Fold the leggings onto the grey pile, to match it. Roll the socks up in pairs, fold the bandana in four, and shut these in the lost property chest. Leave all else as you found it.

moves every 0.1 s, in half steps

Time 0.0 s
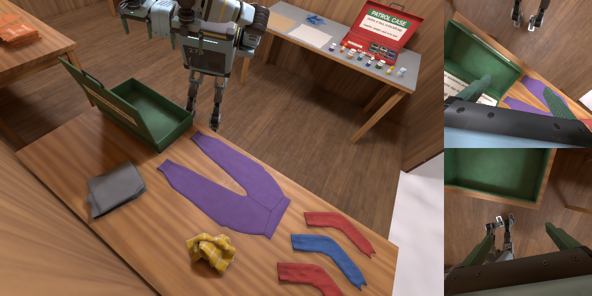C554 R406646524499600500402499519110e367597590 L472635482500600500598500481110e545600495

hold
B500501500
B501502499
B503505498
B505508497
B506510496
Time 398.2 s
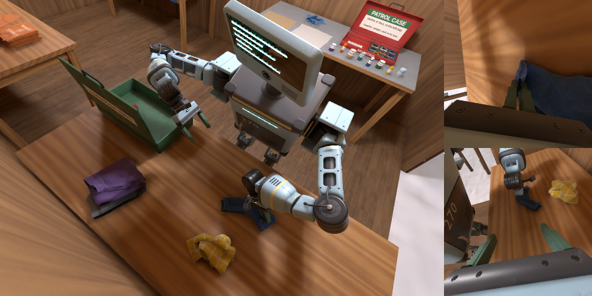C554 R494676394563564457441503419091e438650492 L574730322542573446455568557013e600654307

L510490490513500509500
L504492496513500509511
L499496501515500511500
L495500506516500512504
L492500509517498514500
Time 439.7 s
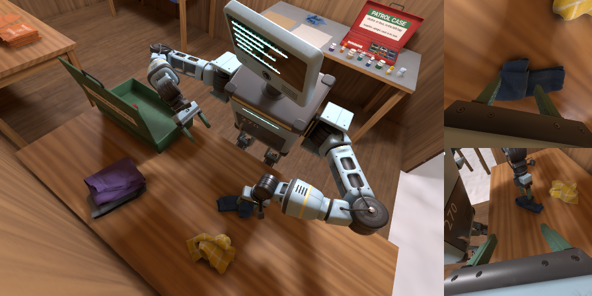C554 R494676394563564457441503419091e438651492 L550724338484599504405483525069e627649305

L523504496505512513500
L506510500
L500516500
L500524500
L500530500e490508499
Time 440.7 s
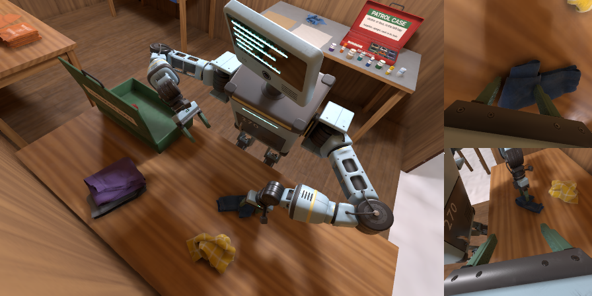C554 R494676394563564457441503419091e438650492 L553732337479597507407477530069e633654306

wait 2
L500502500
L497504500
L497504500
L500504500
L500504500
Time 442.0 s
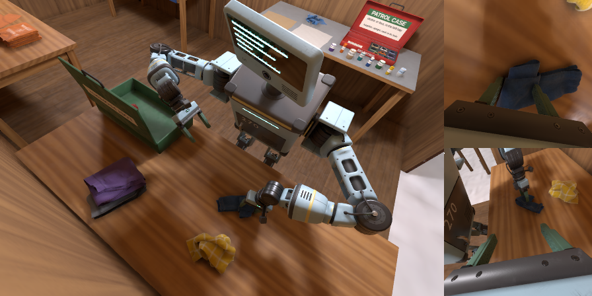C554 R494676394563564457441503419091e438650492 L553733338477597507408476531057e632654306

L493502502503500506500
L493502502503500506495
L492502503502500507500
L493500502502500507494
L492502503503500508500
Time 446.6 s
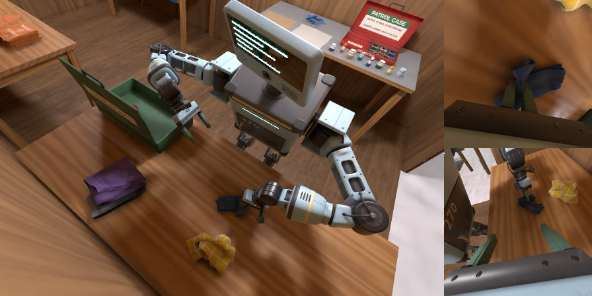C554 R494676394563564457441503419091e438650492 L546731339471595511408469523012e630657306

L492492500495494470500e433476492
L492496500495494470500e432482497
L487494499495494473500
L489496500496494472500
L489496500495494470500
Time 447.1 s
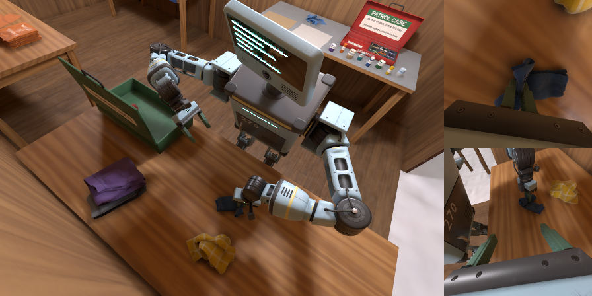C554 R494676394563564457441503419091e438650492 L543729339494600506402493519012e612652305

L489496500495496470500
L487496499493496472500
L487496499495494473500
L489498500496494472500
L489500500495494470500
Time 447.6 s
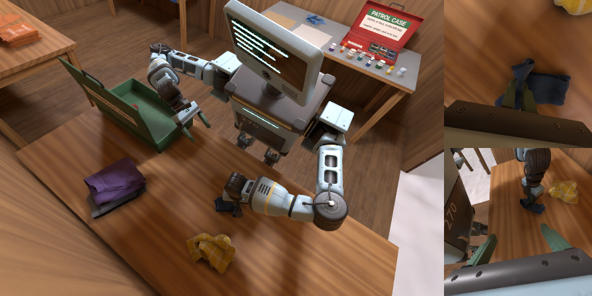C554 R494676394563564457441503419091e438650492 L540728339523597503403522513011e594651308

L489500500495494470500
L492500500493496472500
L492500500493496472500
L492500500496494472500
L493502499496494472500
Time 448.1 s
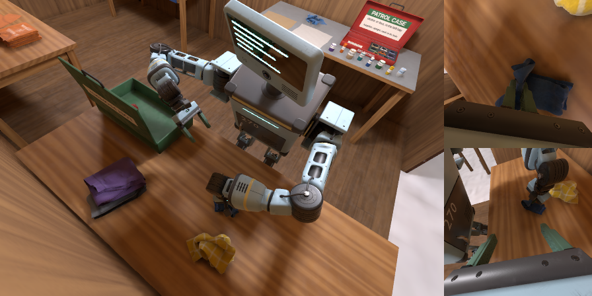C554 R494676394563564457441503419091e438650492 L537728339548588500412548507011e579653315

L494502500495494470500
L496502502493496472500
L497502500495496473500e454512534
L499504499495496473500e456508535
L499502499497496483500
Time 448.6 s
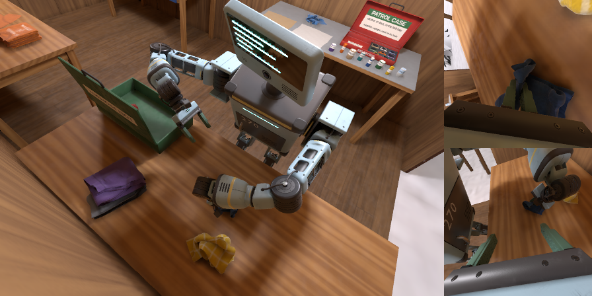C554 R494676394563564457441503419091e438650492 L536729339569572500428569501011e566656324

hold
hold
hold
hold
hold
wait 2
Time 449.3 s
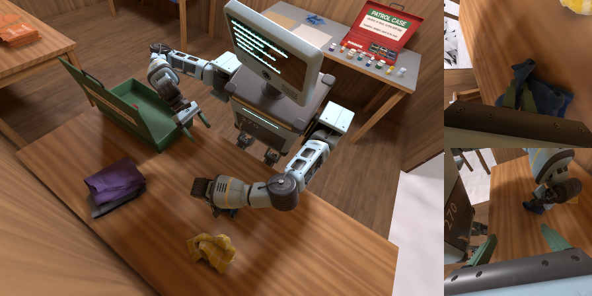C554 R494676394563564457441503419091e438650492 L536729339571571500429571500011e565657325

L503494500500500508510
L504490501501500517518
L503490500502500521500
L500494500501500523503
L494496500499500521500
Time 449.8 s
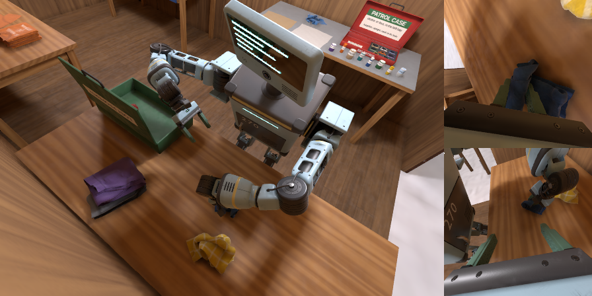C554 R494676394563564457441503419091e438650492 L537727339560580500420560500032e571652319

L489500500499500521503
L483502501501500523500
L480502501502500521503
L479502499501500520500
L480502501499500521500
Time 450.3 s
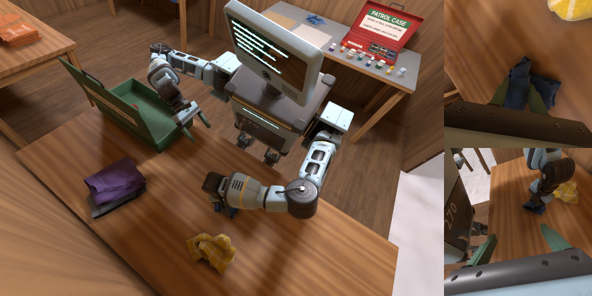C554 R494676394563564457441503419091e438650492 L532727339543590500410543500038e577650316

L482500499501500523500
L484500499502500521500
L484502499501500520500
L485502502499500518503
L486502500501500520500
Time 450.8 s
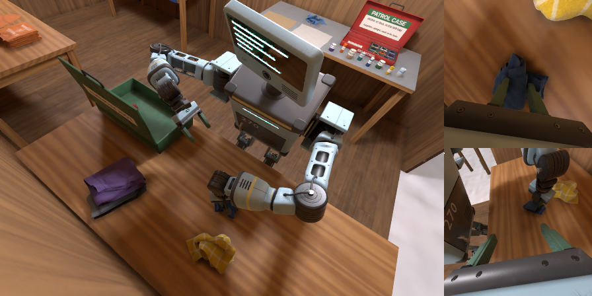C554 R494676394563564457441503419091e438650492 L528728339525597500403525500038e582649313

L486502500501500520504
L487504499501500520500
L487504502499500518500e518494492
L492502500499500513500
hold
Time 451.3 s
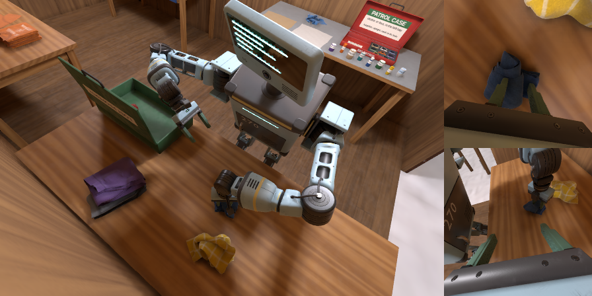C554 R494676394563564457441503419091e438650492 L525728339509600500400509500042e587648311

hold
hold
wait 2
L500490500500500503500
L500482500502500507500
L497482500500500508500
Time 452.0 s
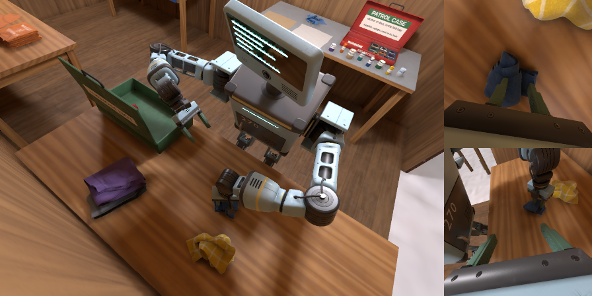C554 R494676394563564457441503419091e438650492 L525726339505600500400505500042e588647311

L500488500500500508511
L509492503500500514500
L520496502501500520513
L537498504502502521500
L546498507502502521510
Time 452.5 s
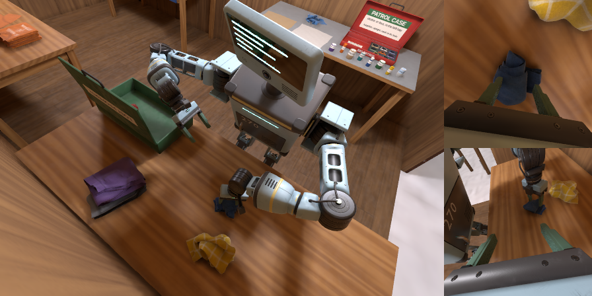C554 R494676394563564457441503419091e438650492 L530724340490599501401490501070e599646307

L540498507501500523500
L528498505501500520500
L514504502502502513500
L504510501
L500518500500500500500
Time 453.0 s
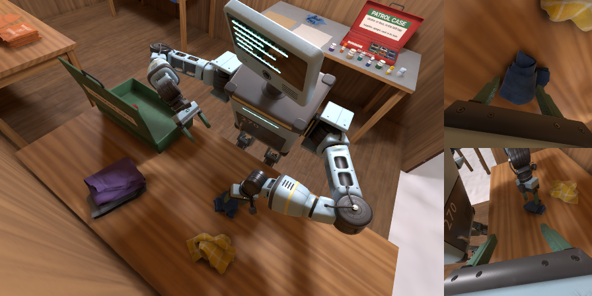C554 R494676394563564457441503419091e438650492 L535725341478597501403478502074e612649305

L500524500
L500530500e492512500
L500532500e492512500
L500522500
hold
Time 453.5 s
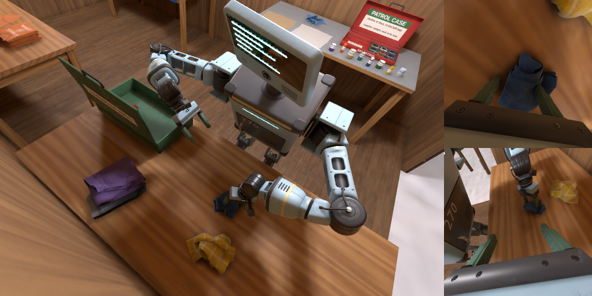C554 R494676394563564457441503419091e438650492 L535732341478598501402478501074e610652305

hold
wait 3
L500502500
hold
L500504500
L499504501
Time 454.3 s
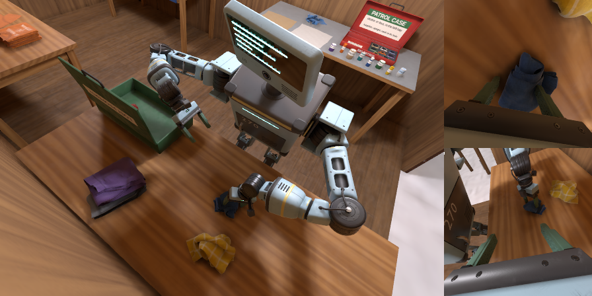C554 R494676394563564457441503419091e438650492 L535732341478598501402478501074e610652305

L499504501
L499504499
L499504499
hold
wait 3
L499504499500500503494
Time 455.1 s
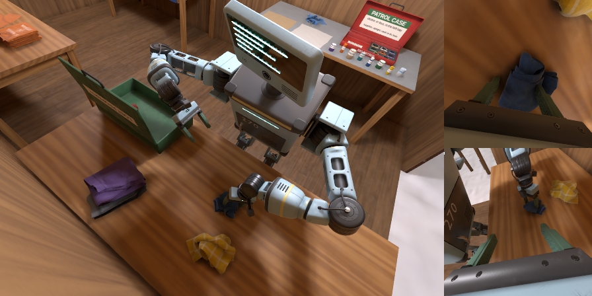C554 R494676394563564457441503419091e438650492 L535733341478598501402478501074e609653305

L496504499499500504500
L493504499497500506488
L492502500500500506500
L492502500502500507495
L492502500500500508500
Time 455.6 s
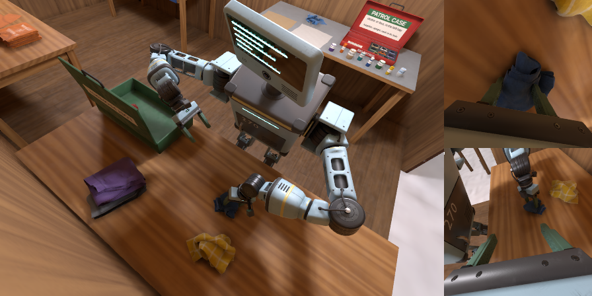C554 R494676394563564457441503419091e438650492 L533733341474597500403474501058e610653305

L492502500500500508493
L489502500500500508500
L492500500500500508494
L492500500499500510500
L492500500500500511494
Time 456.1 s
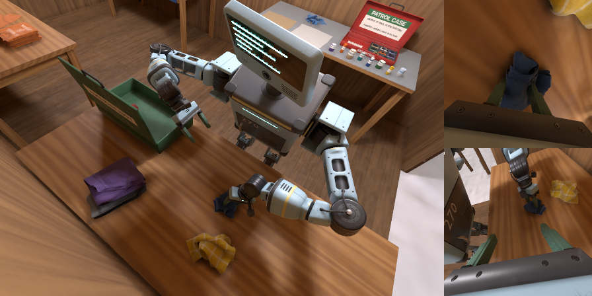C554 R494676394563564457441503419091e438650492 L531733341467594500406467502040e612655305

L492500500500500511500
L494500500502500513494
L493502502500500514500
L492500500501500517495
L492500500501500520500
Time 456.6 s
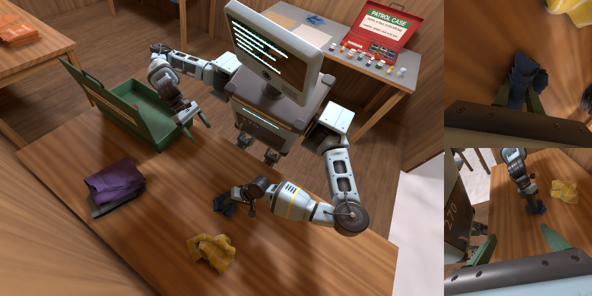C554 R494676394563564457441503419091e438650492 L530732341455589501411455501030e617659305

L492500500501500523493
L492502500501500525500
L494500500501500523490
L497500500500500511490
L500500500500500503492
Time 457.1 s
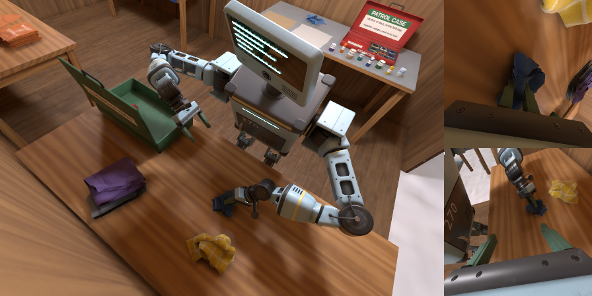C554 R494676394563564457441503419091e438650492 L528732341441581501419441501015e625665306

L500502500500500500492
L500504500500500500493
L497502500500500500493
L497502500500500500493
L500502500
L500502500
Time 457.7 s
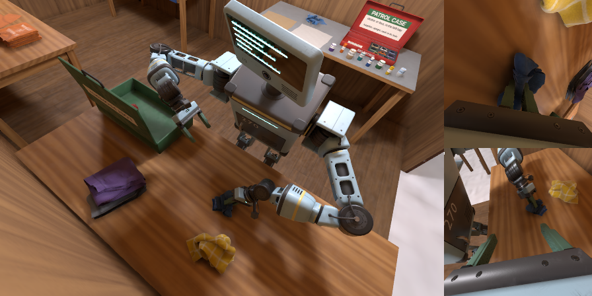C554 R494676394563564457441503419091e438650492 L528732341441581501419441501014e625665306

hold
hold
hold
L497504500
hold
L500502500
hold
hold
hold
L499504499
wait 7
L499500499500500489500
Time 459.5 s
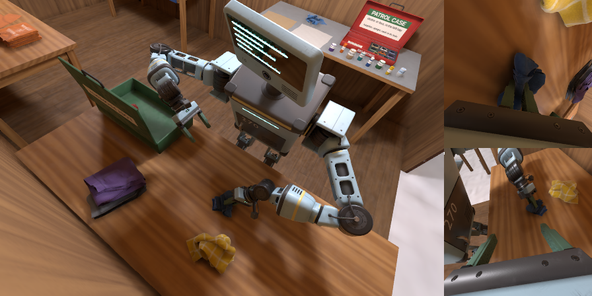C554 R494676394563564457441503419091e438650492 L528733341441581501419441501014e625666306

L497496500501500476500
L496494499500498470500
L496492499500498470500
L494492500500500470500e438460502
L494492500500500470500
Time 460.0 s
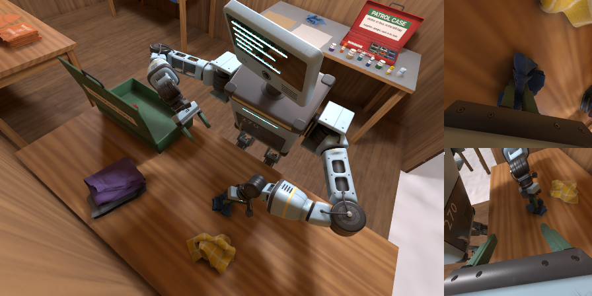C554 R494676394563564457441503419091e438650492 L527731341462592501407462500014e612657305

L493492502499498472500
L493492502499498472500
L492492500499500472500
L490494502500500470500
L489494500500498470500
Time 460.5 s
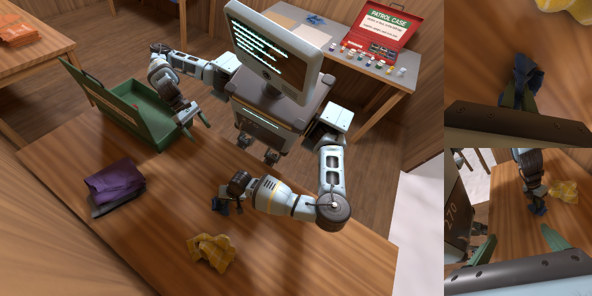C554 R494676394563564457441503419091e438650492 L525729342488599501401488499013e597651308

L489494500499498472500
L489496500499498472500
L487498502499498472500
L487498502500500470500
L490498502500500470500
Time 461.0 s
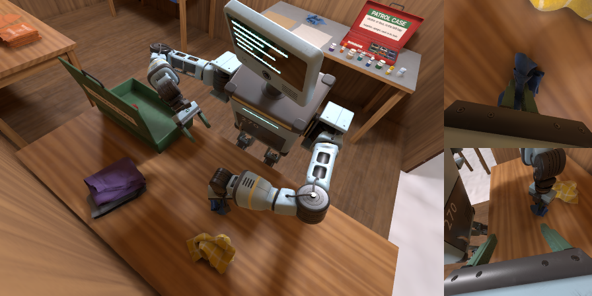C554 R494676394563564457441503419091e438650492 L522728342515599501401515498013e582650313

L490500502499498472500
L492500500499498472500
L492500500501498473500
L492502500501498473500
L493502502499500472500
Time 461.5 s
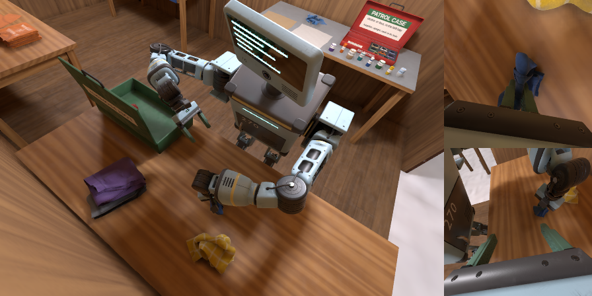C554 R494676394563564457441503419091e438650492 L519728342540592503408540497013e568653322

L493502502499500472500
L494502500499500472500
L496504502500498470500
L497504500500498470500
L497502500499500475500
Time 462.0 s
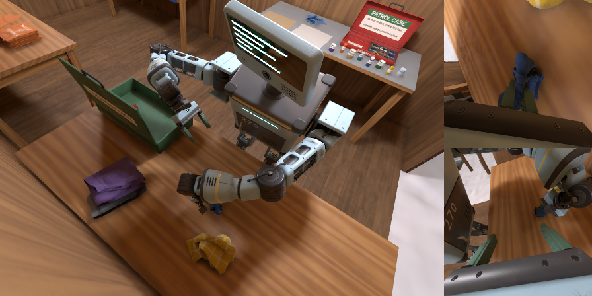C554 R494676394563564457441503419091e438650492 L518729343563578504422563496013e556660334

L500500500498500485500
L500500500500500494500
hold
hold
hold
hold
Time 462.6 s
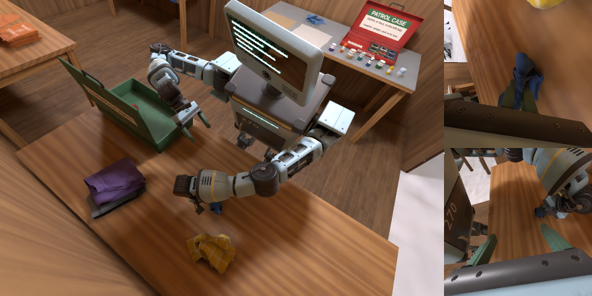C554 R494676394563564457441503419091e438650492 L518729343568573504427568496013e553662338

L503498500499500507510
L506494500498500517516
L503490500499500521500
L499492501499498521500
L493496502499498521503
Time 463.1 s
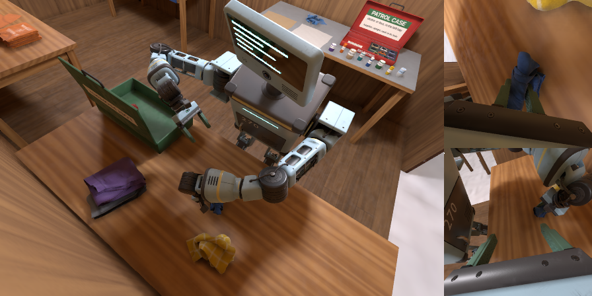C554 R494676394563564457441503419091e438650492 L518727343557582503418557495029e559657331

L489498500499500521506
L483498498499500521500
L480498498501500523503
L479500499501500523500
L480502498499500521500
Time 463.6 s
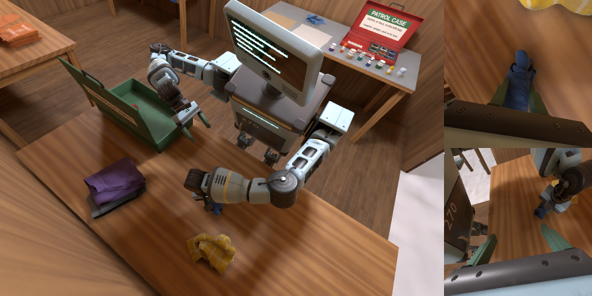C554 R494676394563564457441503419091e438650492 L514727342539592502408539495038e564653325

L482502499499500521500e515484487
L482500499499500521500e515486487
L484502499499500518500
L484502499499500518503
L484502499499500521500
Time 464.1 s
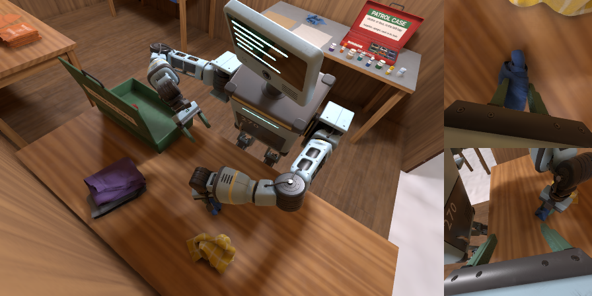C554 R494676394563564457441503419091e438650492 L509727342522598501403522494038e568651322

L483502501499500521504
L484502499499500518500
L484502499499500518500
hold
hold
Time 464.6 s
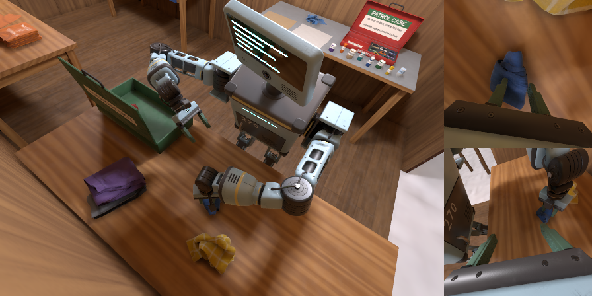C554 R494676394563564457441503419091e438650492 L506728342506600500400506494042e572651319

hold
L500502500500500500500
hold
L500500500
L500498500500500500504
L500488500500506503500
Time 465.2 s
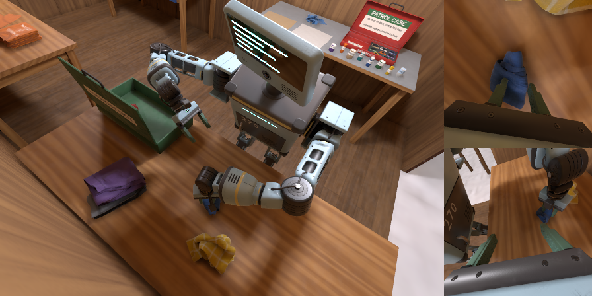C554 R494676394563564457441503419091e438650492 L506728342506600500400506495046e572651319

L500474500500510506507
L500470500500514508500
L500474500500516508506
L500482500502522507500
L500490497503528506505
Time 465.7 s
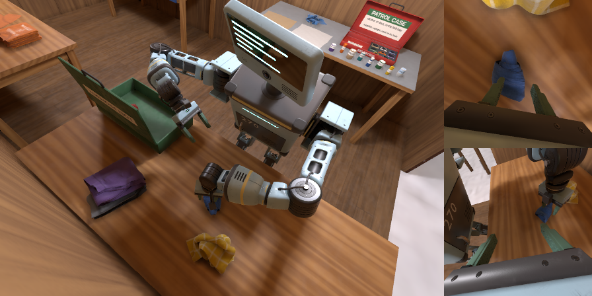C554 R494676394563564457441503419091e438650492 L506721342499600501401499511061e576647317

L501494499504534504500
L503494497506536503506
L504494496504536504500
L503494494504536504505
L504494496504536504500
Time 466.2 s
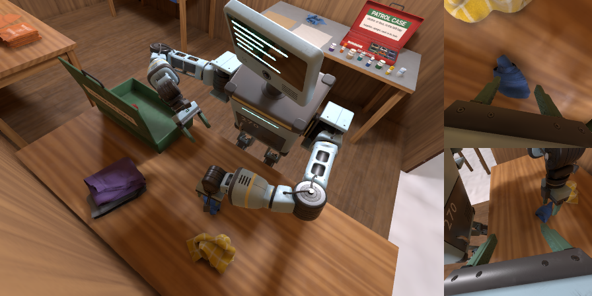C554 R494676394563564457441503419091e438650492 L506719341496600506410494543072e580648315

L503496494504534504506
L504496493504534504500
L505496494503536503505
L505496494503536503500
L504498493504534504506
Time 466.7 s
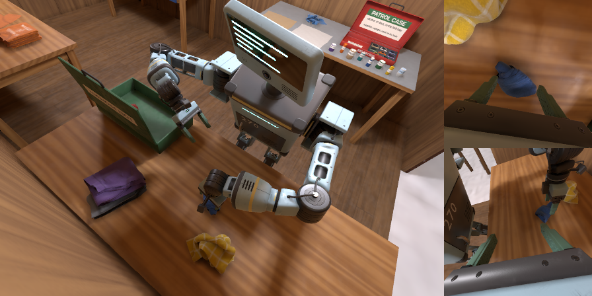C554 R494676394563564457441503419091e438650492 L508718339495599510429489570088e583650313

L504498493504534504500
L504496493504536504505
L503496494504536504500
L504498496504534504506
L504498496504536504500
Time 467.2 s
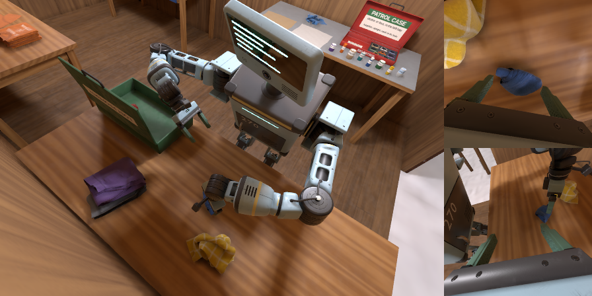C554 R494676394563564457441503419091e438650492 L509718338495599516456484588099e585652312

L504498496504536504505e501500499
L504500496503536503500
L503500497503534503506
L501498499504534504500
L503500500504534504500
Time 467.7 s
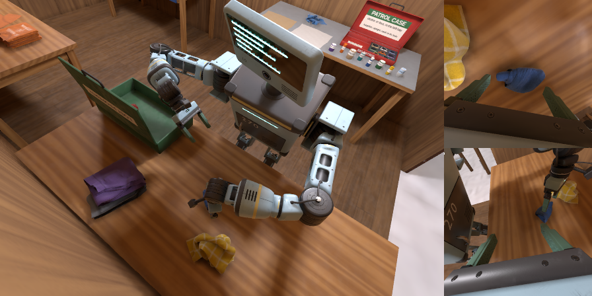C554 R494676394563564457441503419091e438650492 L509717337498598520487480597110e586653312

L501500499503524503500
L500500500
hold
hold
L500514503
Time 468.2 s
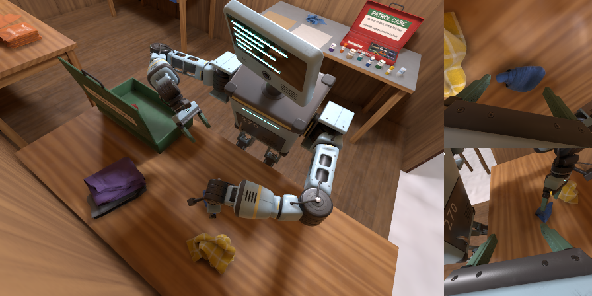C554 R494676394563564457441503419091e438650492 L510717337499598521495479598110e586653312

L502530504499500499500
L503536506
L503532506499500499500
L503528506497500500500
L503526506497500500500
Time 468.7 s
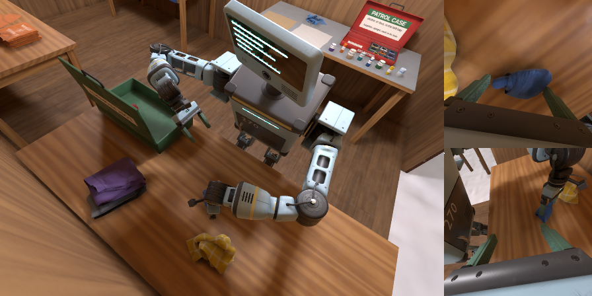C554 R494676394563564457441503419091e438650492 L510726338499598519495481598110e585657312

L502522504492500500500
L501520501487500499500
L500518500484500499500
L499516501484500499500
L500514503484500499500
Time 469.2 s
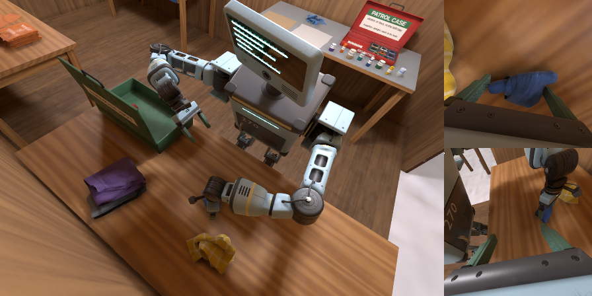C554 R494676394563564457441503419091e438650492 L510731339500600509494491599110e582657313

L499512501486500500500
L500506500492500500500
L500502500
hold
L500500500500500500492
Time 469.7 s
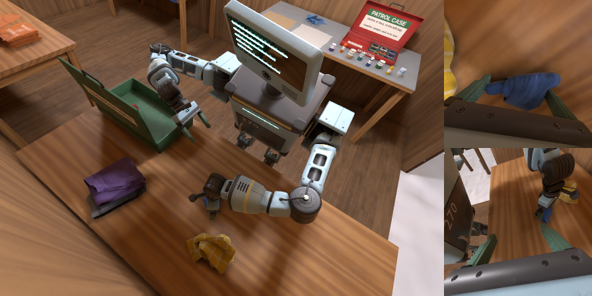C554 R494676394563564457441503419091e438650492 L510732339500600502494498600109e580657314

hold
hold
hold
L500500500500500500492
hold
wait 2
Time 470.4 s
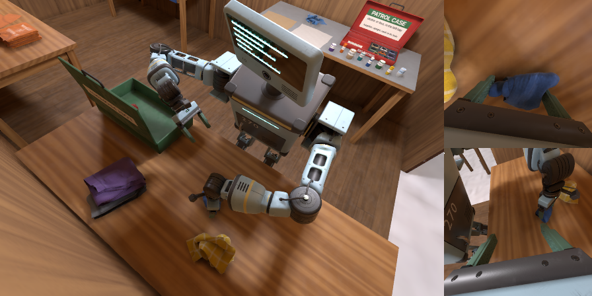C554 R494676394563564457441503419091e438650492 L510732339500600502494498600094e580657314

L500500500500500500492
hold
hold
hold
L500500500500500500493
hold
